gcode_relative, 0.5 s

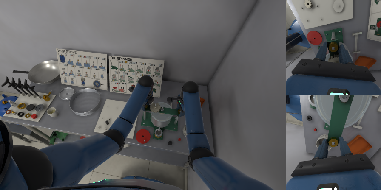R 560 -142 191, 0 0 -100, 93 38 0, 39. L 560 78 190, 0 0 -100, 92 -39 0, 39. Base. Camera 102 12 951, 58 10 -81, 17 -98 0

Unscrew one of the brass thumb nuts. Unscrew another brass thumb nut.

T1 G91 G1 X0.3 Y0.0 Z0.6 A0.0 B0.0 C0.0 S0.0
T2 G91 G1 X0.4 Y0.0 Z-0.3 A0.0 B0.0 C0.0 S0.0
